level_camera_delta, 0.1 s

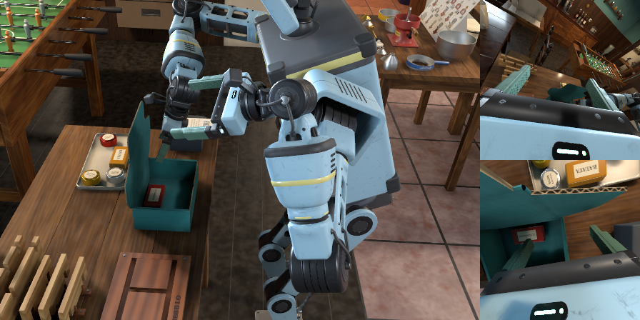R -198 876 1266, -36 93 -1, -5 0 100, 110. L -77 485 830, -90 31 31, 20 -34 92, 110. Base. Camera 1002, 3 59 81, 100 -4 0

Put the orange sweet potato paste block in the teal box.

R499496552501497499500 L500500500500500500500
